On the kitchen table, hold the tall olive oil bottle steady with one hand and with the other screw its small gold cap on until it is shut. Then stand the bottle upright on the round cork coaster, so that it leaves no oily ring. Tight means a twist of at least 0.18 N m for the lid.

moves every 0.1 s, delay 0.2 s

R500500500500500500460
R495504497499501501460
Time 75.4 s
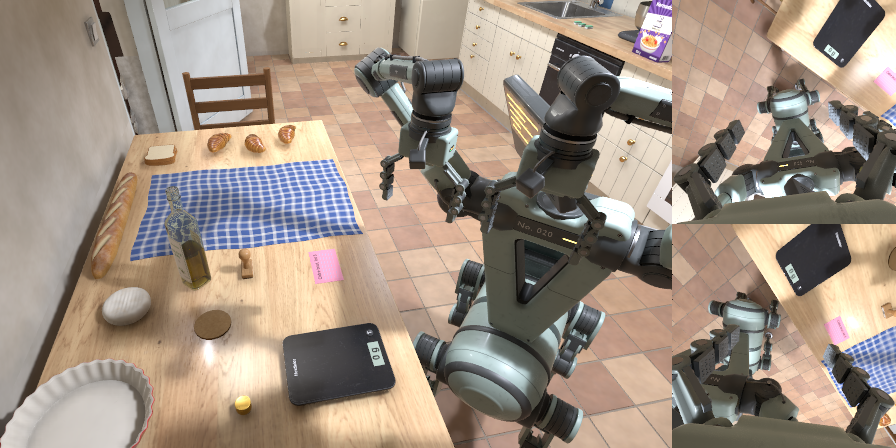C537 R540618414500600500417500556116e526583494 L574608375500600500417500556116e656571371

R486511493498501502460
R477519488497502503500
R469526483495503504500
R465529480494504505460
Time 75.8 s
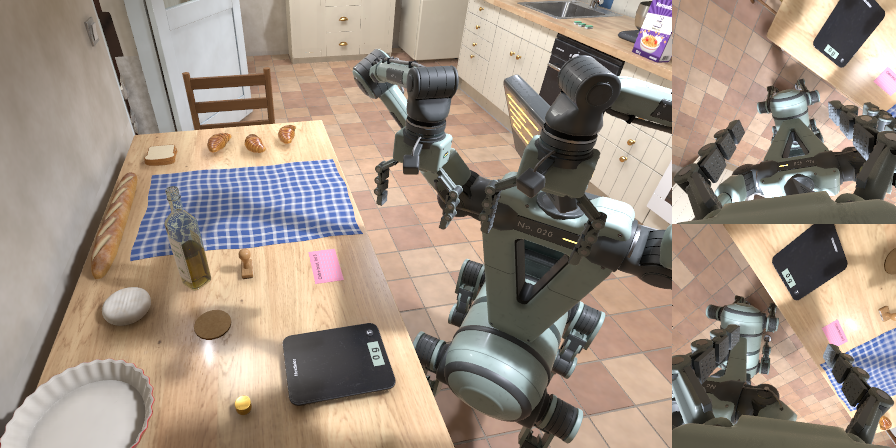C537 R536622412498600498418499557113e525584494 L574607375500600500417500556116e656571371

R462530480493504506465
R462531480493504506500
R462531479493504506500
R462530479494504506500
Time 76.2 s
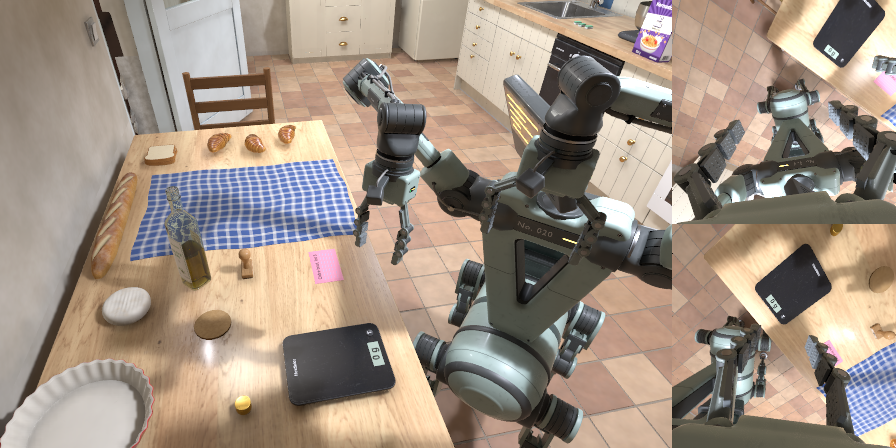C537 R520635403490599490422499562063e519588493 L574607375500600500417500556116e656571371

R462530479494504506500
R462531479493504506500
R462531480493504506500e487514493
R463531480493504506500
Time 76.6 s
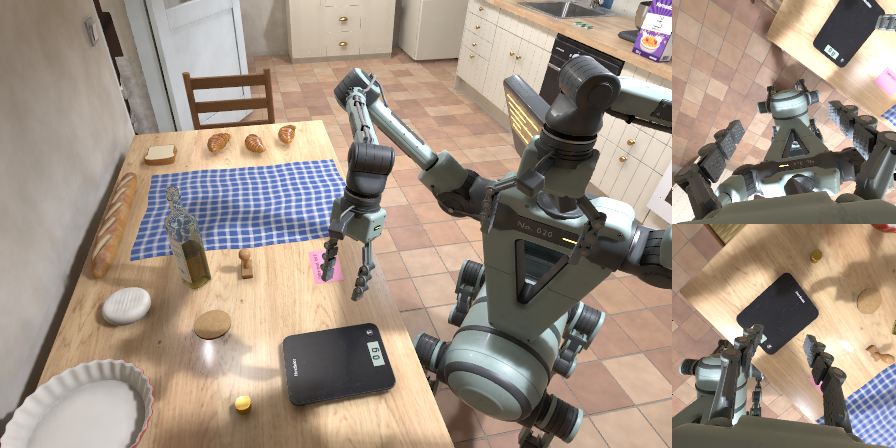C537 R503649394481597482426498567062e514593490 L574607375500600500417500556116e656571371

R463531479494503505500
R464532479494503505500
R465533479494503505500
R465533479495503505500
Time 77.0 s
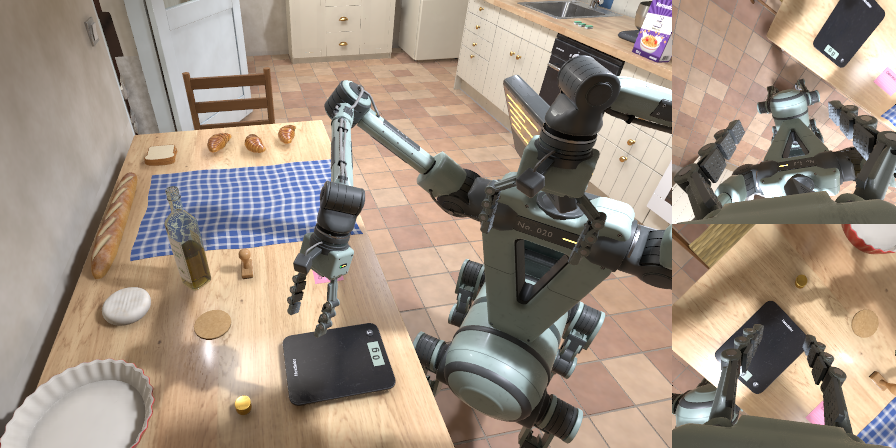C537 R487663385473593475429499571062e509598486 L574607375500600500417500556116e656571371

R466534478495503504500
R468533479496502504500
R471532481496502503500
R477526484496502503500
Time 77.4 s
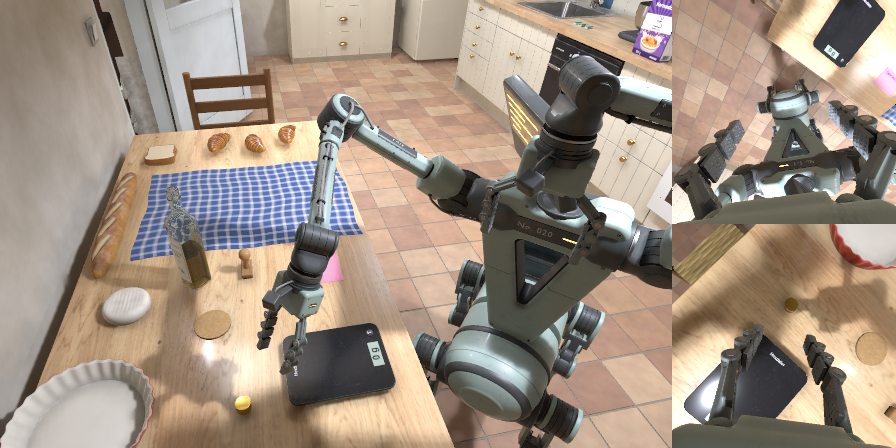C537 R472678375466589470433499574062e505602477 L574608375500600500417500556116e656571371

R483518488
R490510493
R496504497
hold
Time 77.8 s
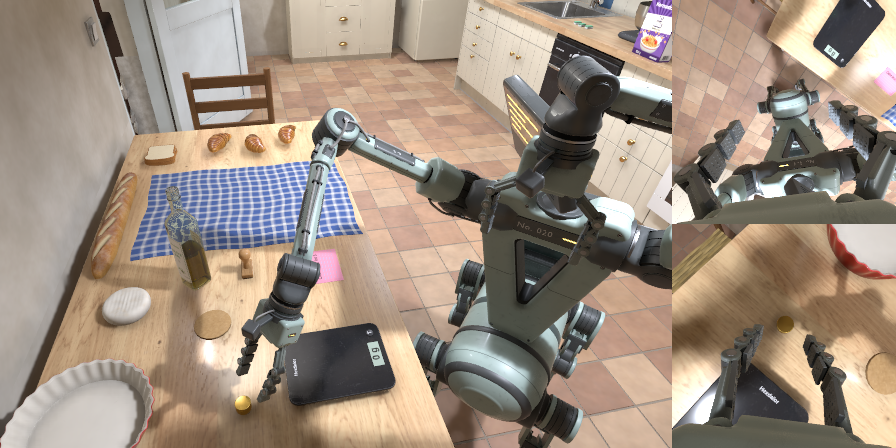C537 R462688369463587468434500575062e502607468 L574608375500600500417500556116e656571371

hold
R500500499
R497506498
R494512496499501501500
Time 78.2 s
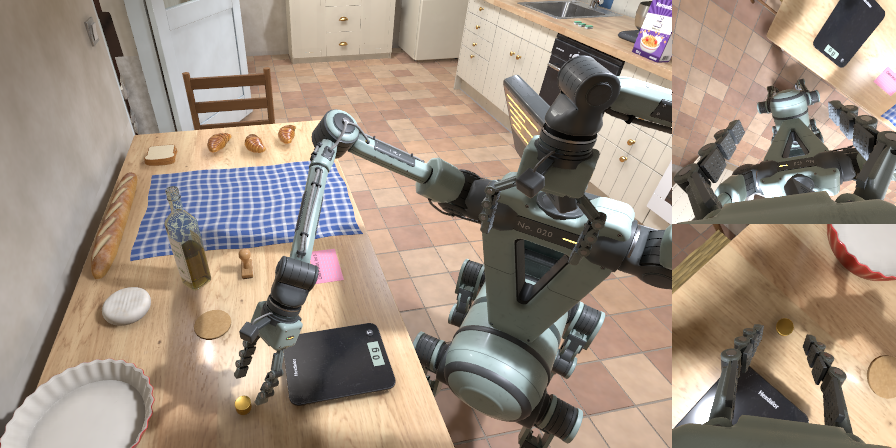C537 R462689369463587467434500575062e502607467 L574607375500600500417500556116e656571371

R493516494
R493516493
R493515494
R494512496
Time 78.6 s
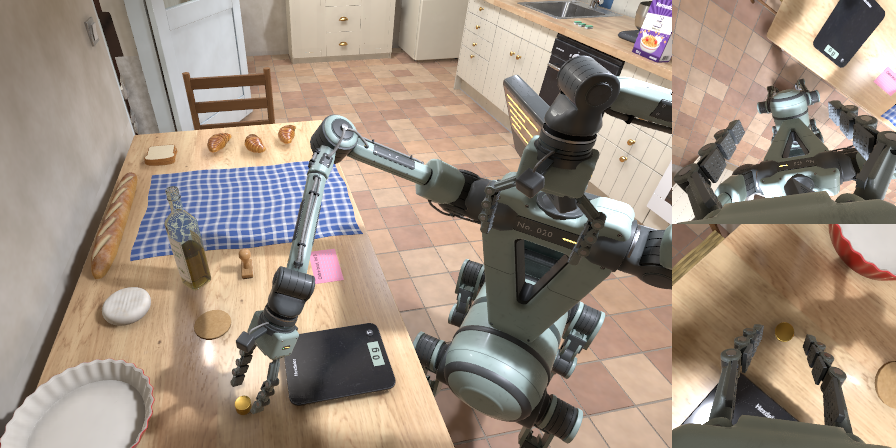C537 R459694367462586467435500576062e501609464 L574608375500600500417500556116e656571371

hold
R500501499
hold
hold
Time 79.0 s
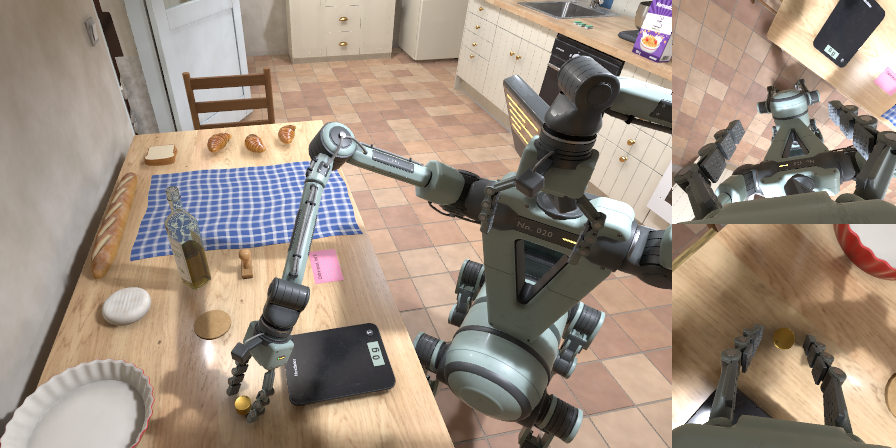C537 R457698365462586467435500576062e500611461 L574608375500600500417500556116e656571371

R500500500500500500463
hold
hold
hold
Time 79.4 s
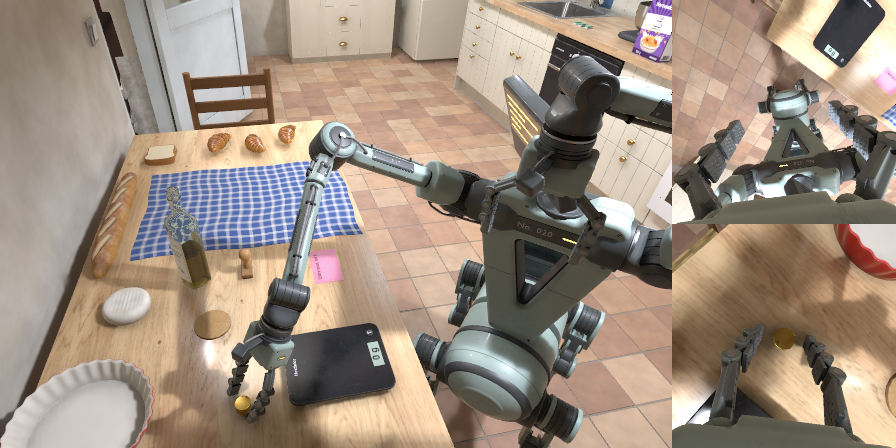C537 R457698365462586467435500576062e500611461 L574608375500600500417500556116e656571371

hold
hold
hold
hold
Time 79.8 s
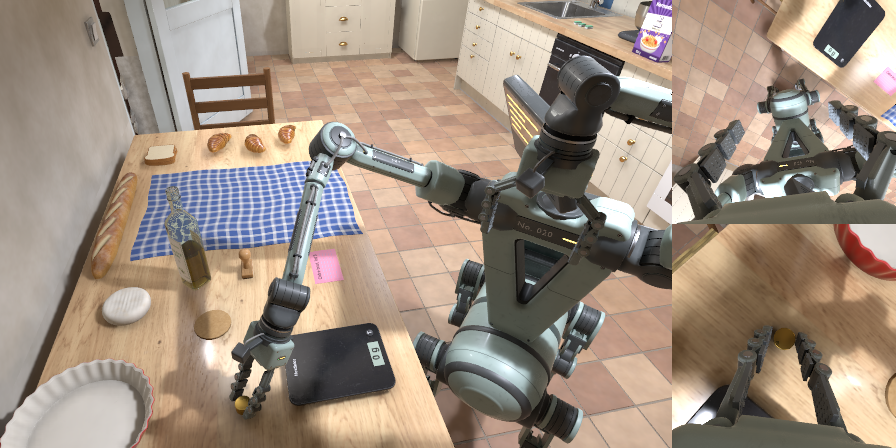C537 R457698365462586467435500576032e500611461 L574608375500600500417500556116e656571371

R500498500
R501488499500502500500
R502475498500505500490
R499462503499509501500
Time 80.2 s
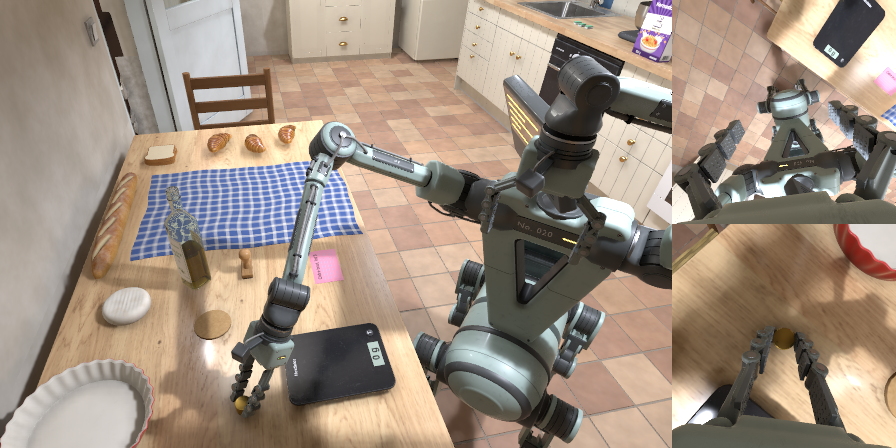C537 R457698365461586467435500576031e500611461 L574608375500600500417500556116e656571371

R494455511499512502500
R488457523499515503500
R483461532499517503500
R480465537499517503500
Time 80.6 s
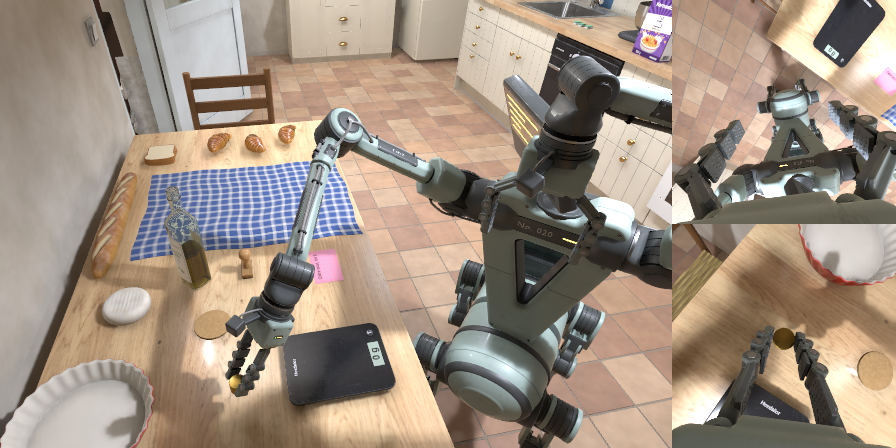C537 R456680368455585472447500585031e504605463 L574608375500600500417500556116e656571371

R480466539500517503500
R480466539500517503500
R479466538500517503500
R479466538500517504500
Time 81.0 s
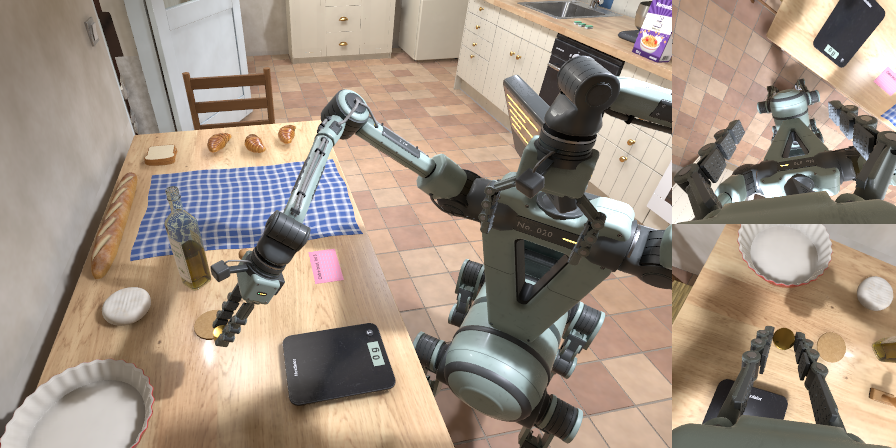C537 R448664385446582483471500596031e507598473 L574608375500600500417500556116e656571371

R479466539500517504500
R480466539500517504500
R479466539501517503500
R479466539501516503500
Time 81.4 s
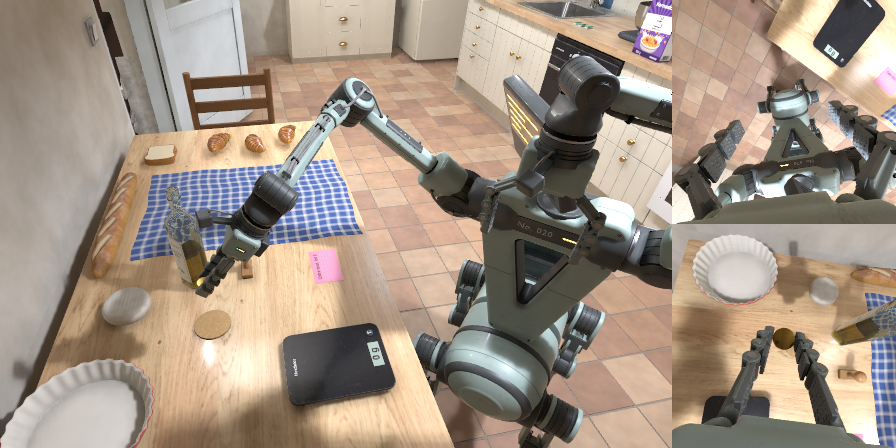C537 R439649402439579497496500600031e511595480 L574608375500600500417500556116e656571371

R480466538501516503500
R480465538501516504500e502497500
R480467539502516504500e498502500
R479472541502517504500
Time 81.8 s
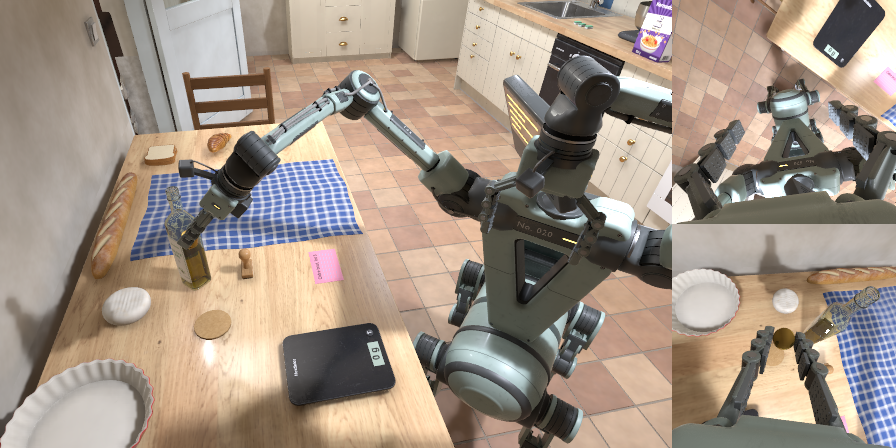C537 R430633419437577513520500598031e514591483 L574607375500600500417500556116e656571371

R478476543501517504500
R478484543502515503500
R479494542502513503500
R483500533501510503500
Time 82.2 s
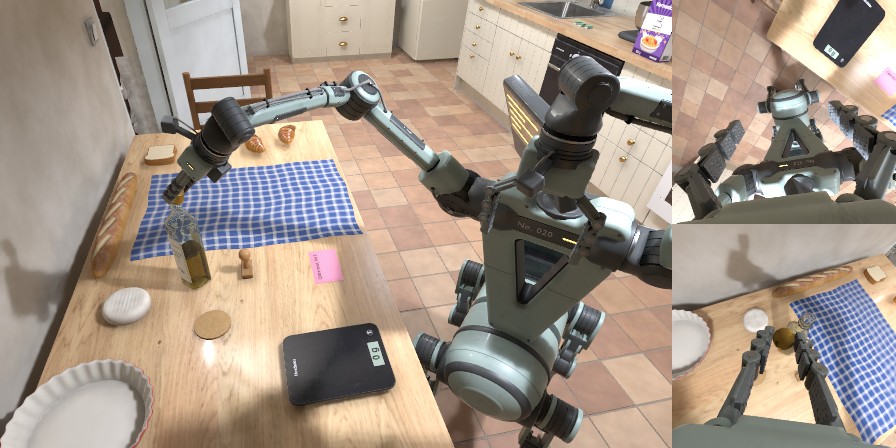C537 R421621438439573530544500590031e513592483 L574608375500600500417500556116e656571371

R488501522501507502500
R494500510
hold
R500500500
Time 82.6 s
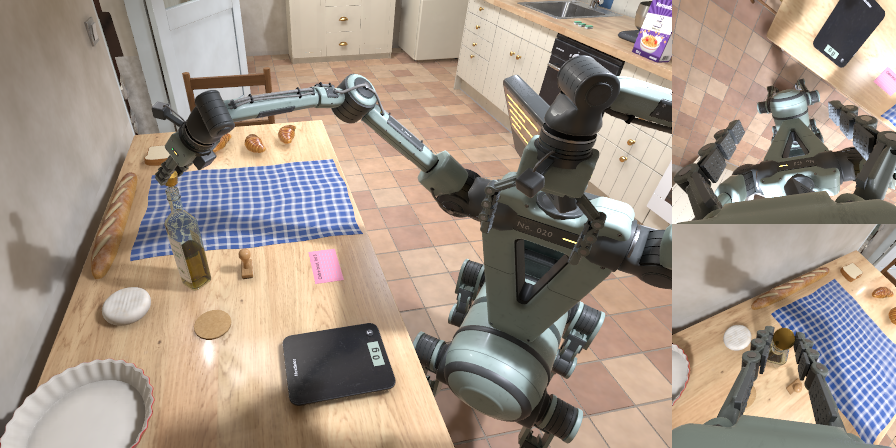C537 R414621450441571539556500583031e512593483 L574607375500600500417500556116e656571371

hold
hold
R501502499
R501505499
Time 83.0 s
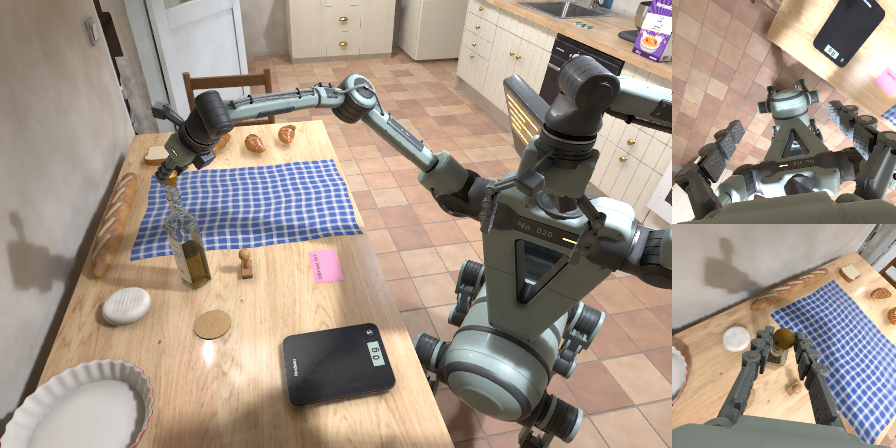C537 R414621451441571540556500583031e512594483 L574607375500600500417500556116e656571371

R501506499
R501506499
R501505499
R500505499
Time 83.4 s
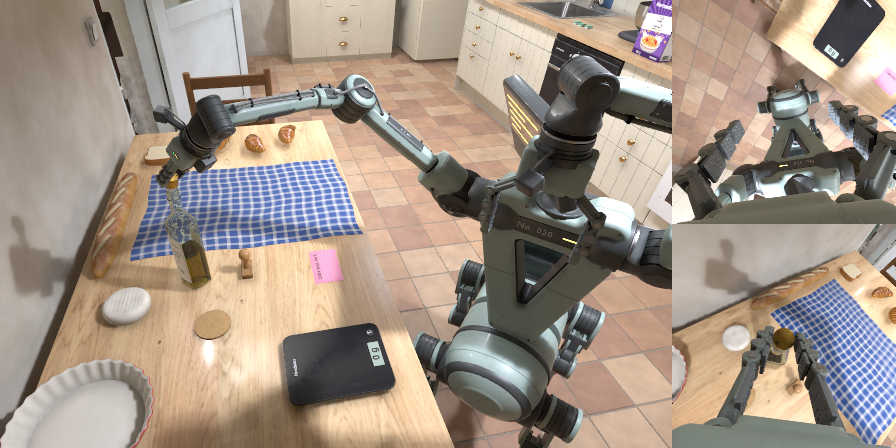C537 R414623450441570540556500583031e512594483 L574608375500600500417500556116e656571371

R500506500
R500506500
R499504501
R499502501
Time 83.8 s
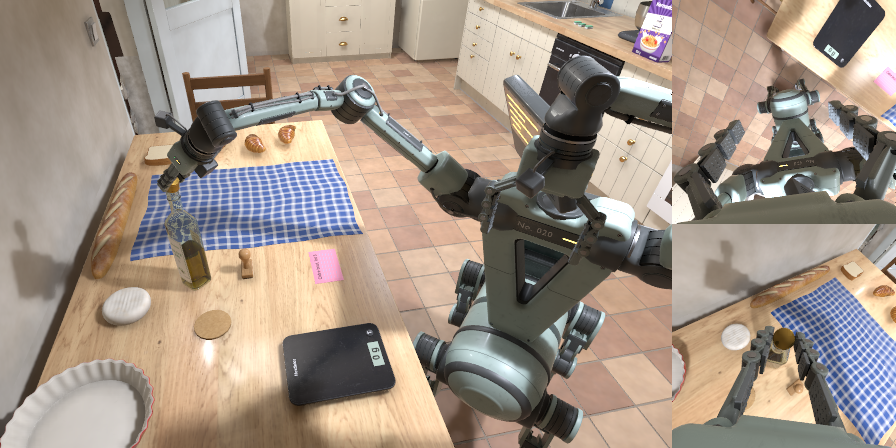C537 R414625450441571540556500583031e511594484 L574608375500600500417500556116e656571371

R498501501
R498501501499500499500
R498500501
R498500502498500496500
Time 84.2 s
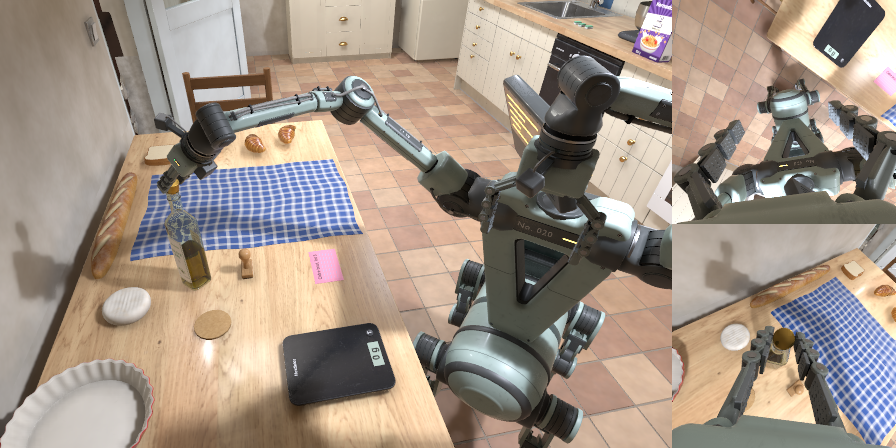C537 R414626450441571539556500583031e511595484 L574608375500600500417500556116e656571371

R497501501495500492500
R497502501493500490500
R498502502493500489500
R498503501494500491500
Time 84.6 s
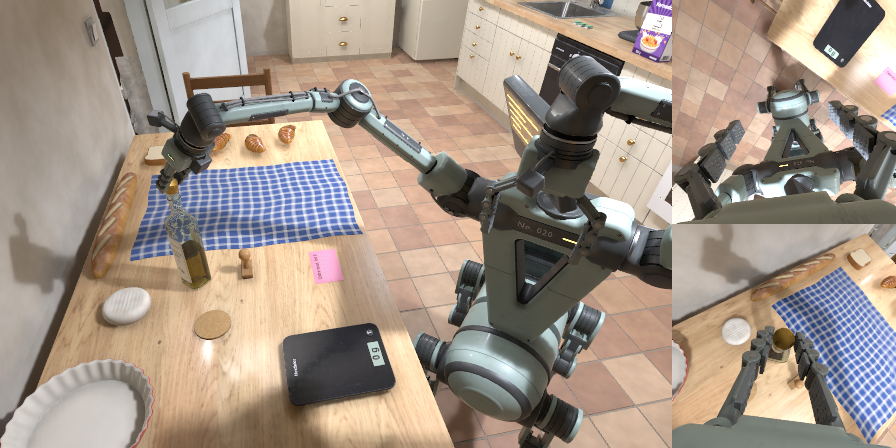C537 R413627451448578535556500583031e510596482 L574608375500600500417500556116e656571371

R499504500496500495500
R500505500498500497500
R501506500
R500505500
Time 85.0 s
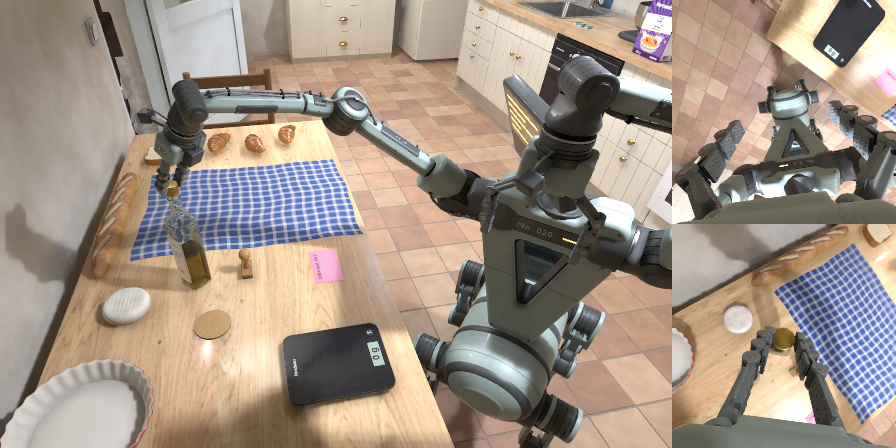C537 R412628451458586528556500583031e507599478 L574608375500600500417500556116e656571371

R500502500
hold
hold
R500501500500500500540
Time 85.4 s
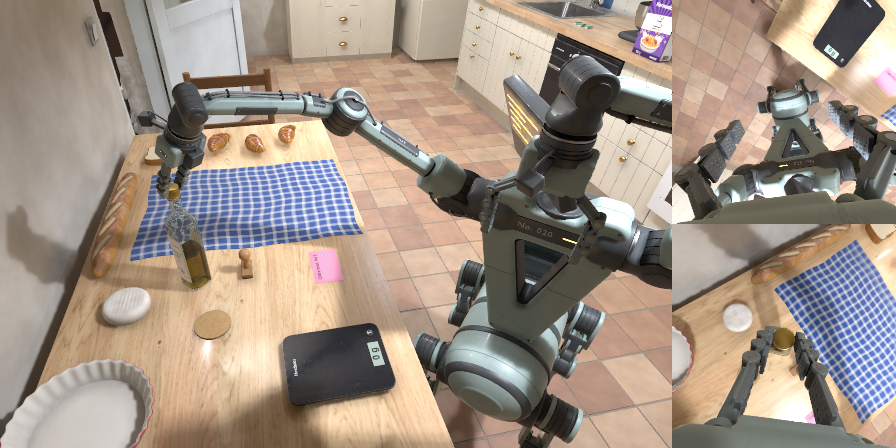C537 R412630451458586528556500583031e507599479 L574607375500600500417500556116e656571371

R500501500500500499540
R500501500500500499540
R500501500500500500540
R500501500500500500540
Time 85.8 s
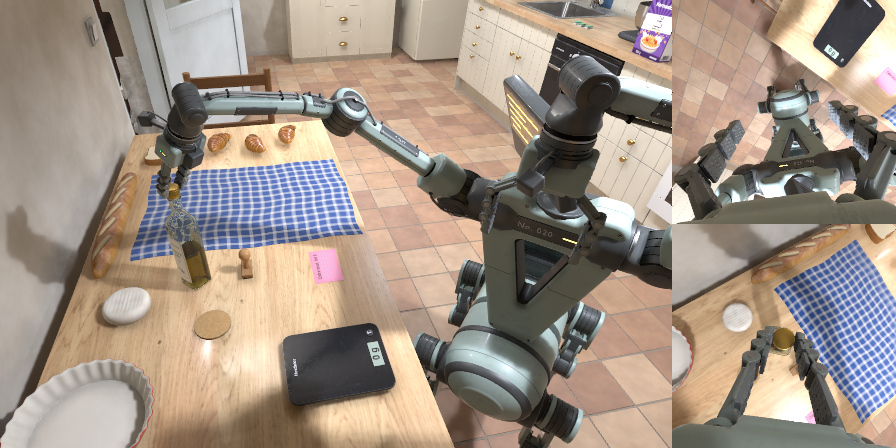C537 R412630451459587528556500583031e507599478 L574607375500600500417500556116e656571371

R500499500500500500540
R500499500500500500540
R500500500500500500540
R500500500500500500535
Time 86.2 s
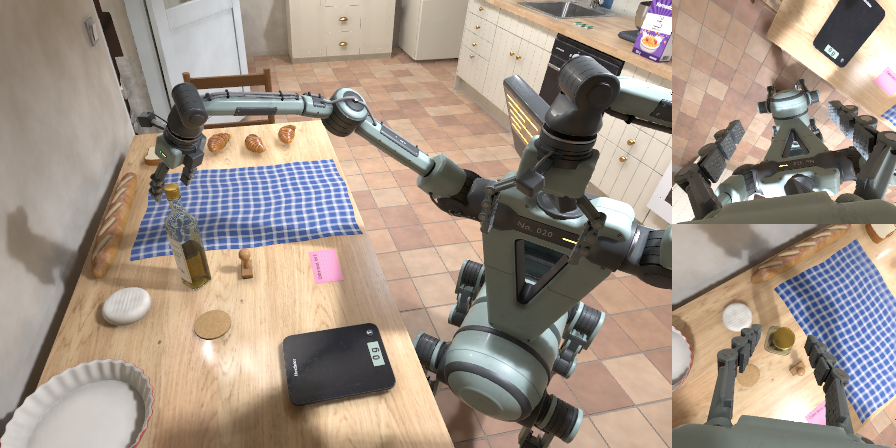C537 R412630451459587528556500583074e507600478 L574608375500600500417500556116e656571371

hold
hold
hold
hold
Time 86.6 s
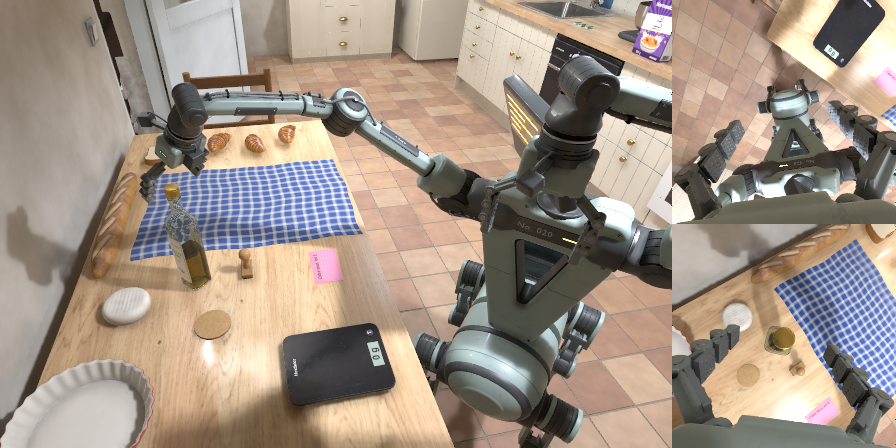C537 R412630451459587528556500583116e507599478 L574608375500600500417500556116e656571371

R499507501501501502500
R499516501504502505500
R498526502507503509500
R498534502509504512500
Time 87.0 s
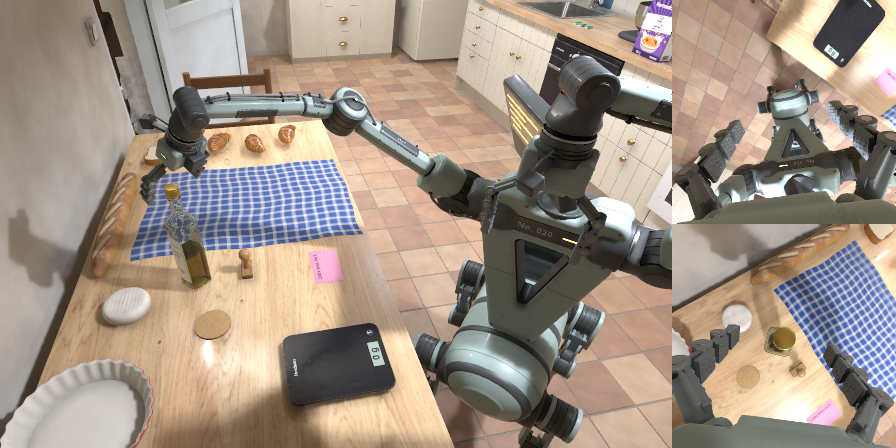C537 R412632452457585530557500582116e507600479 L574607375500600500417500556116e656571371

R498539502510504513500
R497540502511504514500
R497539501511504513500
R498536501510504512500
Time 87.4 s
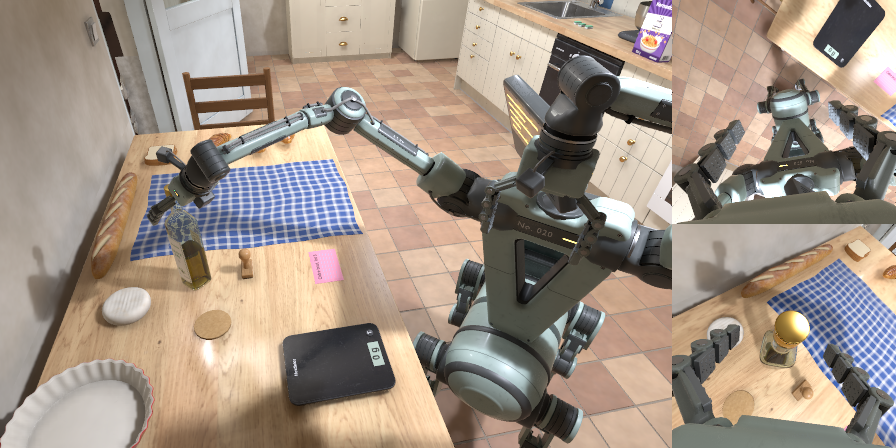C537 R411647452445570544562499579116e506601485 L574607375500600500417500556116e656571371

R499529501508504510500e496504483
R499521501505503507500e497503486
R500511501502501504500
hold
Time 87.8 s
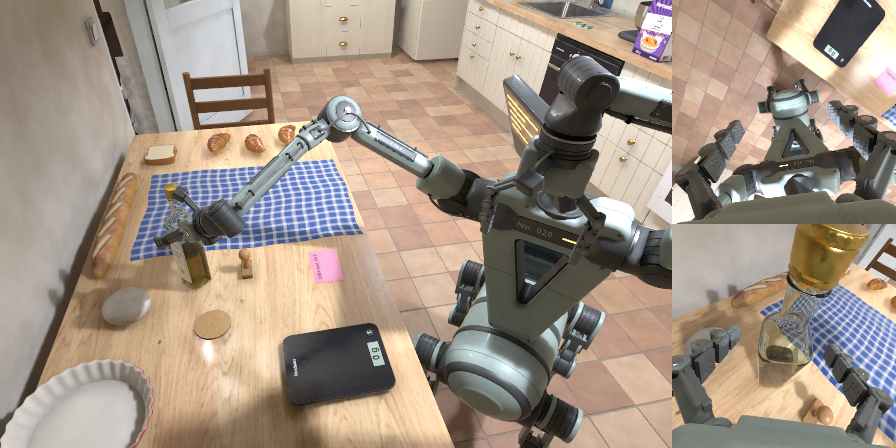C537 R410662453437553557567499574116e504604479 L574608375500600500417500556116e656571371

hold
hold
R500500500500500500460 L500500500500500500460
R500500500500500500460 L500500500500500500460
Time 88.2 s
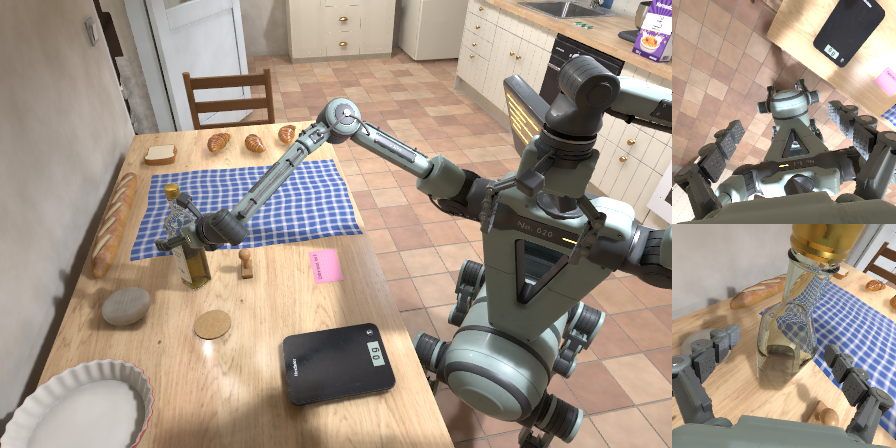C537 R410664453436551558567500574116e504604477 L574608375500600500417500556116e656571371

R500500500500500500460 L500500500500500500460
R500500500500500500460 L500500500500500500460
R500500500500500500460 L500500500500500500460
R500500500500500500460 L500500500500500500468
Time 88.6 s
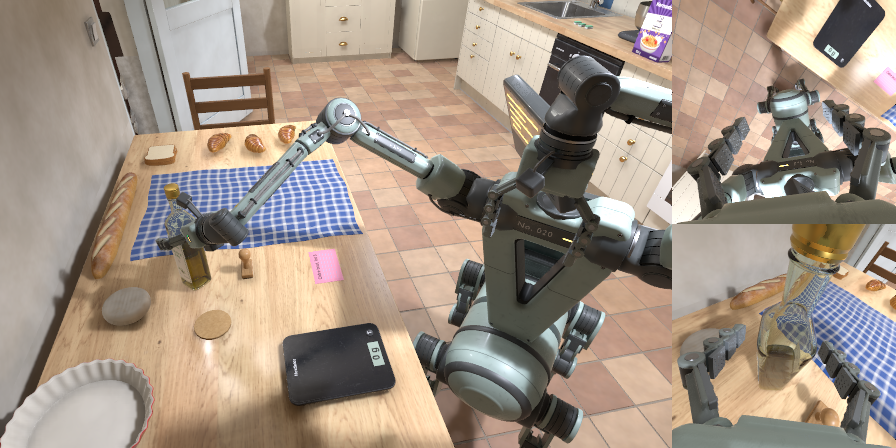C537 R410664453436551558567500574098e504604477 L574608375500600500417500556098e656571371

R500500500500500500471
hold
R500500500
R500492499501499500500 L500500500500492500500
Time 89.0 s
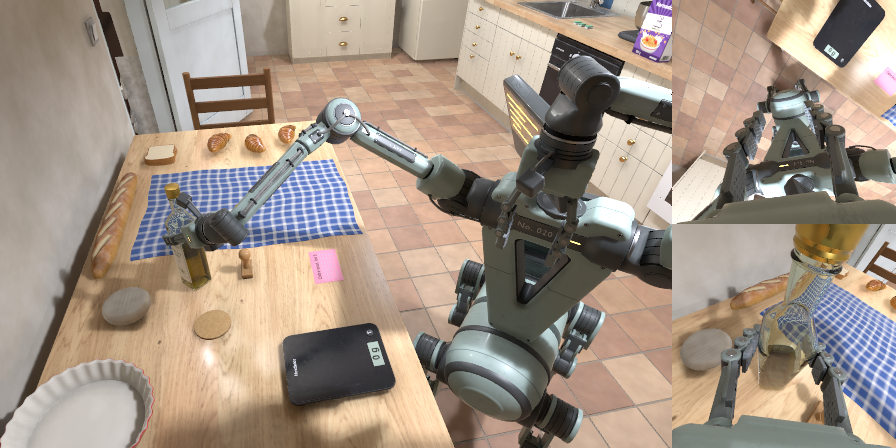C537 R410664453436550558567501574062e504604477 L574608375500600500417500556060e656571371

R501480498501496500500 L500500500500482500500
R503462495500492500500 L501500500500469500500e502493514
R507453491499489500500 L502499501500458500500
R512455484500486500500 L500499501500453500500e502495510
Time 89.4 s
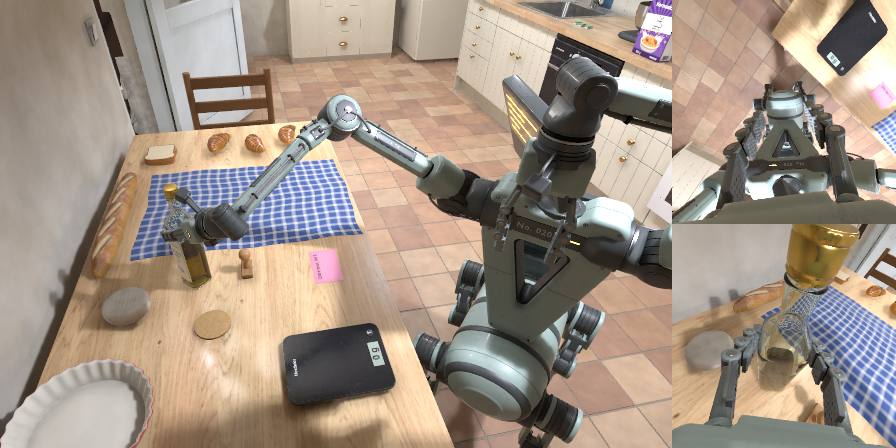C537 R410658452433550555563500577062e505603479 L574608375500600500408500539060e656571372

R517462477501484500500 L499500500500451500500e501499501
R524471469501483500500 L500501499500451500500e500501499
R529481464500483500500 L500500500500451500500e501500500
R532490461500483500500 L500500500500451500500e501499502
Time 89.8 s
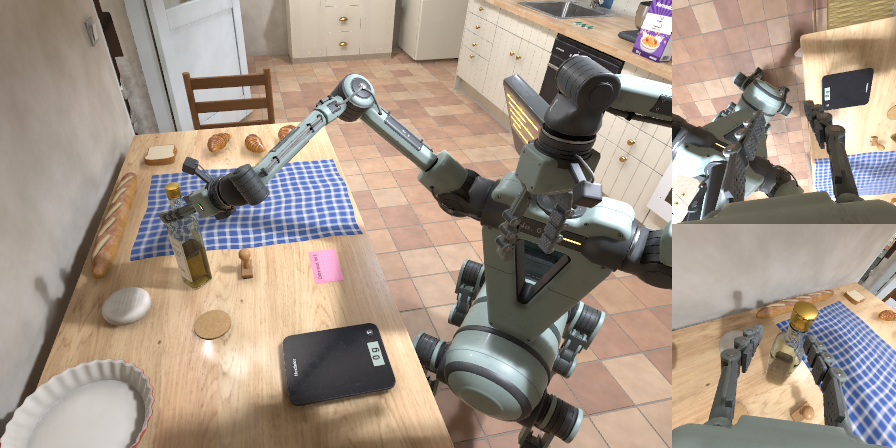C537 R417639444422550538544500590062e511595489 L574608375500600500405500467060e656569377

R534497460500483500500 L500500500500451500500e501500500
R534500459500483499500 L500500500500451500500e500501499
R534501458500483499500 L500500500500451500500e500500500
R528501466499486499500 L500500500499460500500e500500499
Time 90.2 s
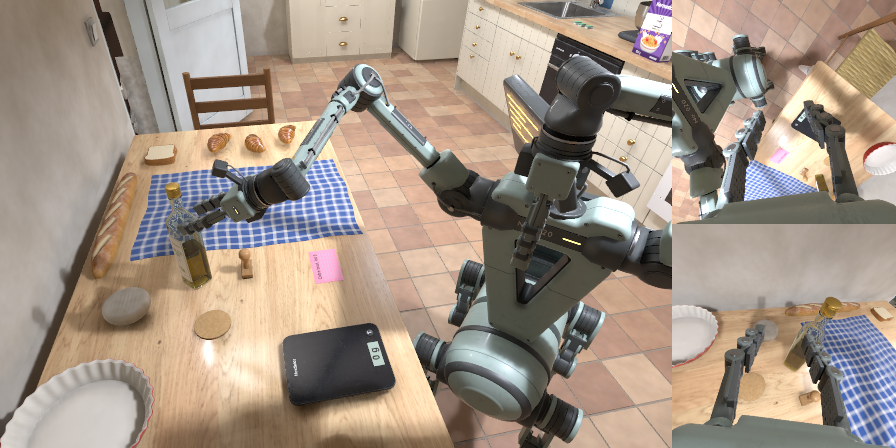C537 R432635427415550517519499598052e516591494 L574608375500600500454500411060e656569377

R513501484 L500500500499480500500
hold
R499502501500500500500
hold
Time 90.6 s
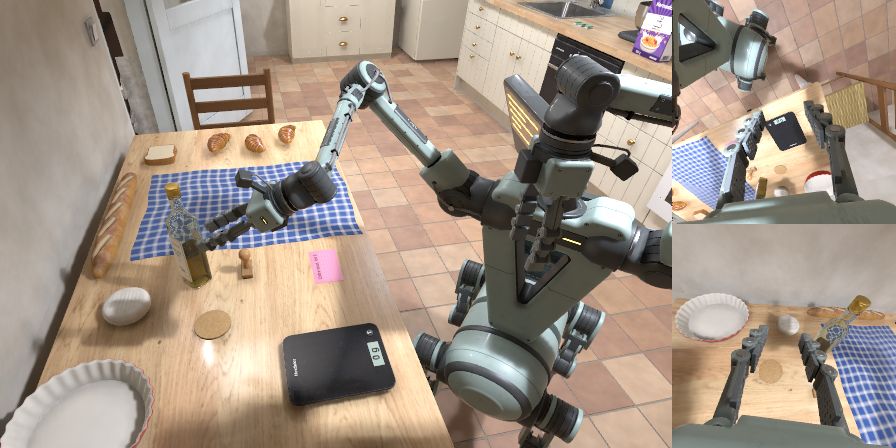C537 R441635415414550503503500600048e518590494 L574608375500600499498499400060e656569377

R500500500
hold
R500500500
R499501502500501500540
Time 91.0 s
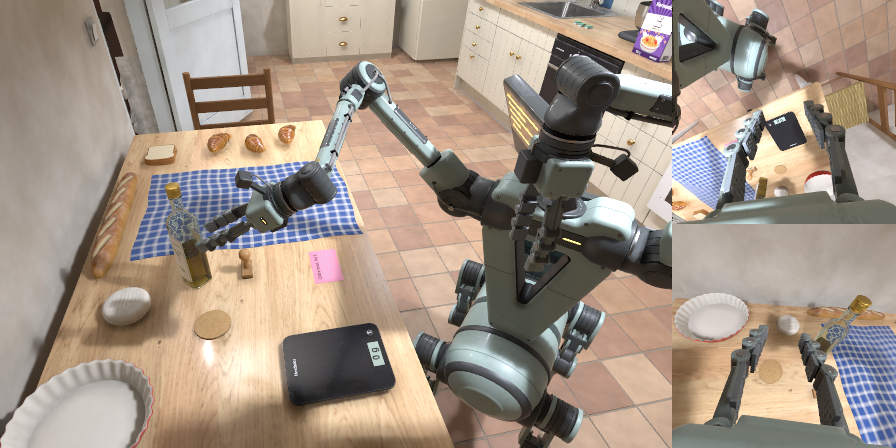C537 R441635415413550503503500600048e518590494 L574608375500600499498499400060e656569377

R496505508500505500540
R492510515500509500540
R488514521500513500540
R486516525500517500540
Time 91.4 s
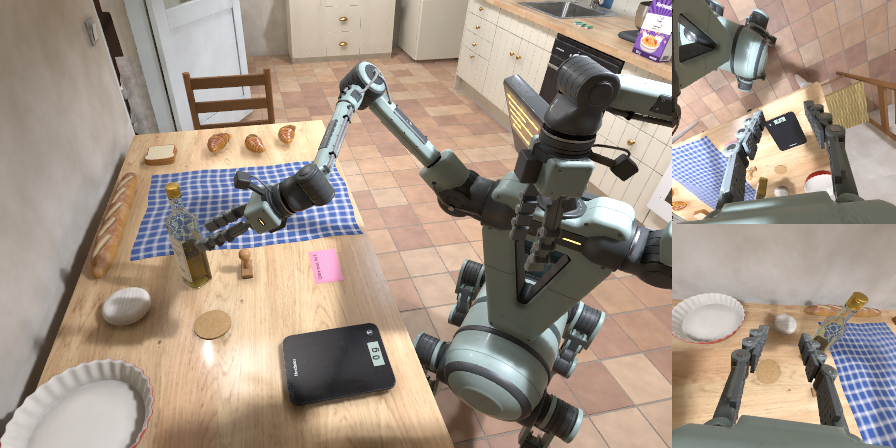C537 R440637418414550507508500600048e517590494 L574608375500600499498499400060e656569377

R485517527500518500540e490507487
R485518528500518500540e485515491
R485519529500518500540e486514490
R483519528500517500529
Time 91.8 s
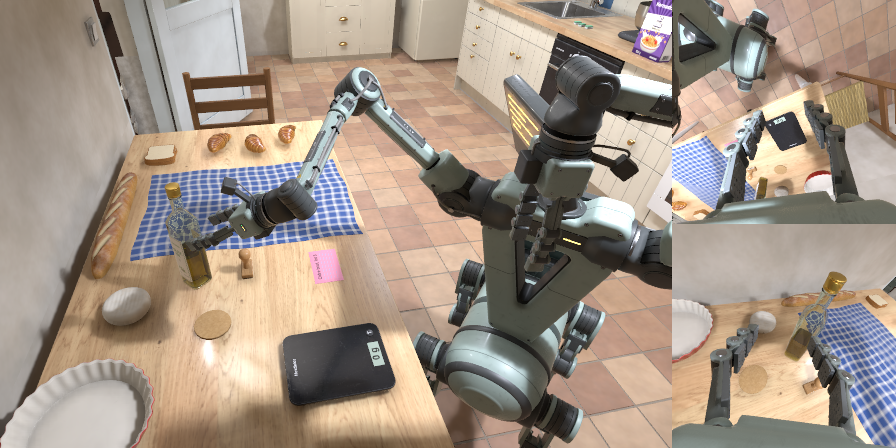C537 R433644429418550529533500594082e514592489 L574608375500600499498499400060e656569377

R480519528500515500500
R477521528500511500500
R475521525500507501500
R475519521
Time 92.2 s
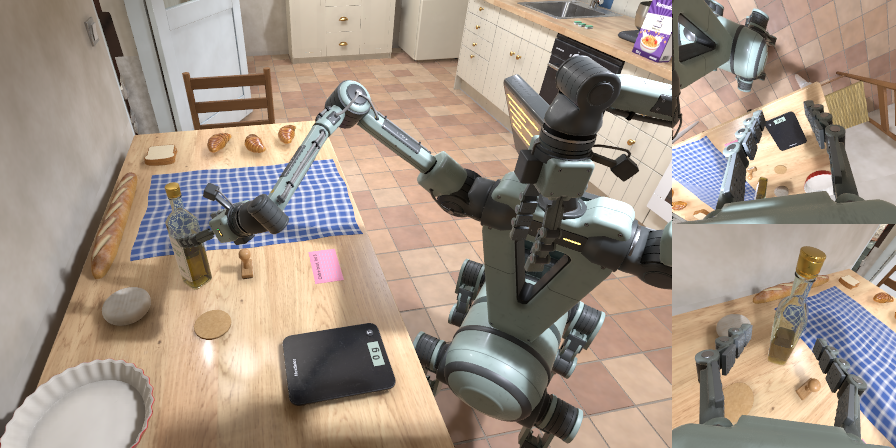C537 R425653442428551548555500583095e509598485 L574608375500600499498499400060e657569377

R475518518
R476517517500500500500
R481514514
R487509509
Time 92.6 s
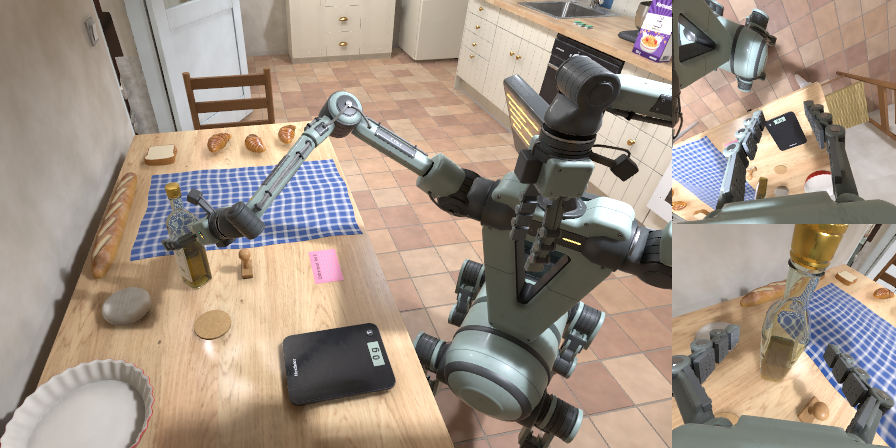C537 R414661451430550551559500581116e505604485 L574608375500600499498499400060e657569377

R494504504
hold
hold
hold
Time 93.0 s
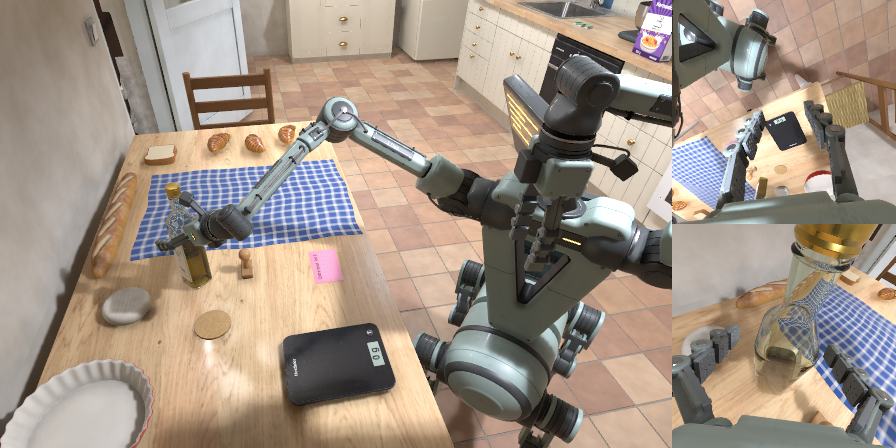C537 R409665455430550551559500581116e503607486 L574608375500600499498499400060e657569377

R500500500500500500460
R500500500500500500460
R500500500500500500460
hold
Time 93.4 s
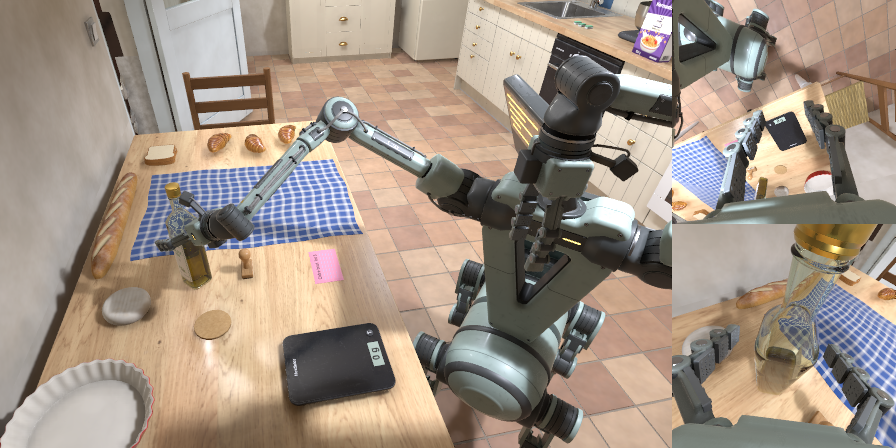C537 R409665455430550551559500581116e503607486 L574608375500600499498499400060e656569377

R500500500500500500460
R500500500500500500460
R500500500500500500460
R500500500500500500465
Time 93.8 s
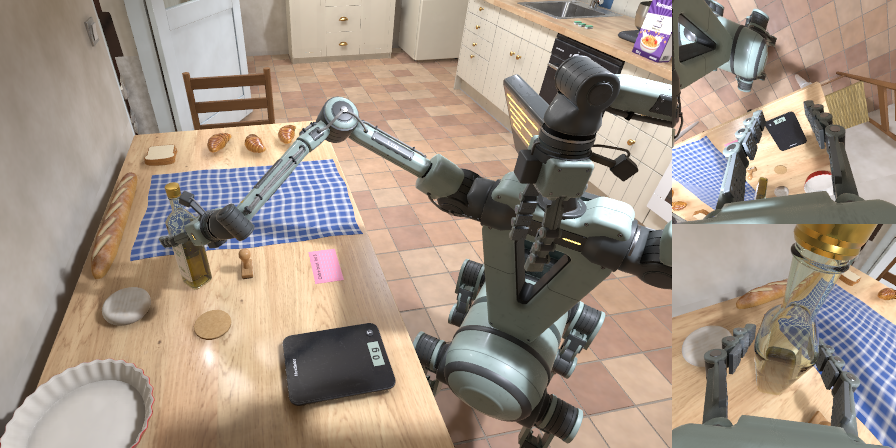C537 R409665455430550551559500581076e503607486 L574608375500600499498499400060e656569377

hold
hold
R500499500
R500497500
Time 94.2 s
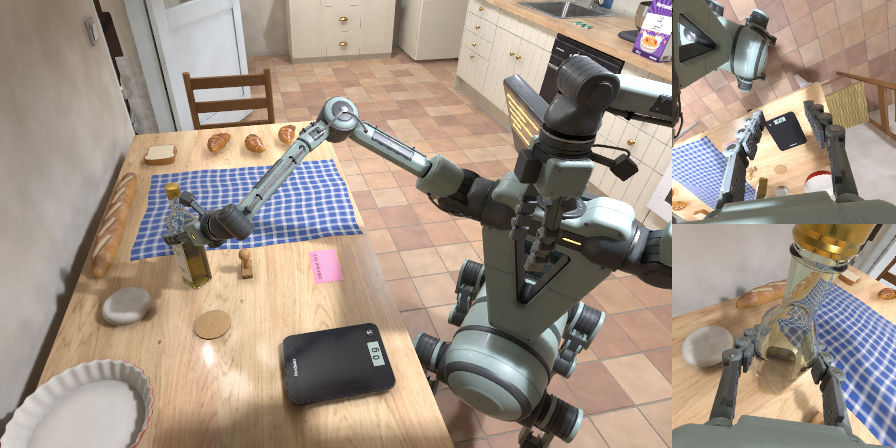C537 R409665455430550551559500581060e503607486 L574608375500600499498499400060e656569377

R500494500
R500489499
R501486499
R501486499
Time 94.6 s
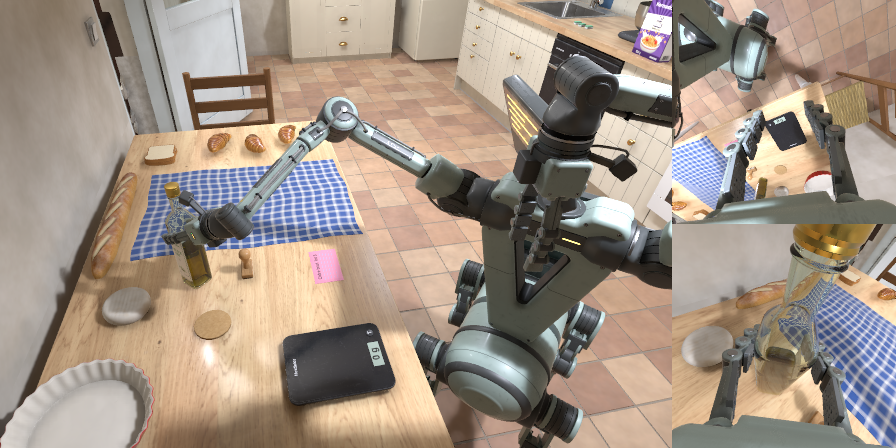C537 R409664455430550551559500581060e503607486 L574608375500600499498499400060e656569377

R501489500
hold
hold
hold
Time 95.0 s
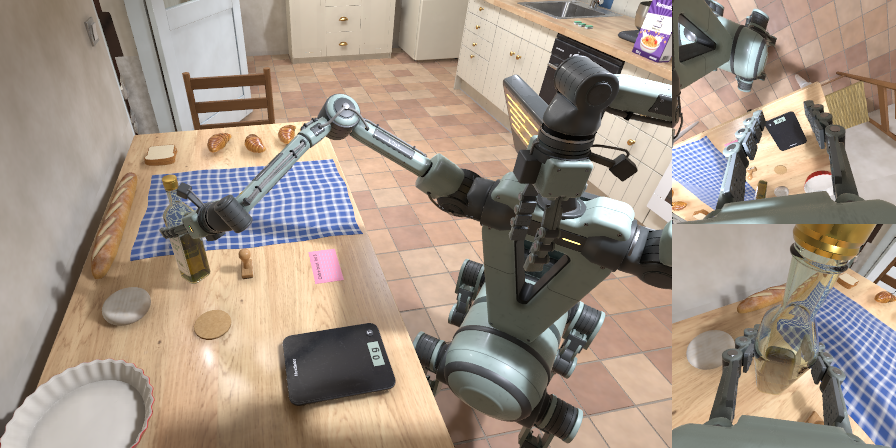C537 R409659455430550551559500581060e504606487 L574608375500600499498499400060e656569377

R501487498500497500500 L500500500500491500500
R503473495500493500500 L500500500500481500500e499500501
R507461490500489500500e513486517 L501499500500472500500e500500500
R512457485500486500500e515485519 L502500500500464500500e500500499
